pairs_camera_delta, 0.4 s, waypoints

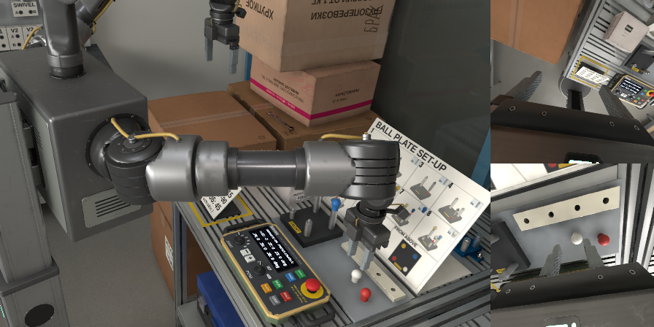R 277 231 1144, -7 85 53, 43 50 -75, 42. L -73 -296 1377, -6 85 53, 61 45 -65, 110. Base. Camera 862, 6 -85 -53

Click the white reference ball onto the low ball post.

R: position x=+1 y=+13 z=-4 rotation rx=+0.1 ry=+0.0 rz=-0.1 | L: position x=+0 y=+0 z=+1 | base forward=+0 left=+0 turn_left=+0.0
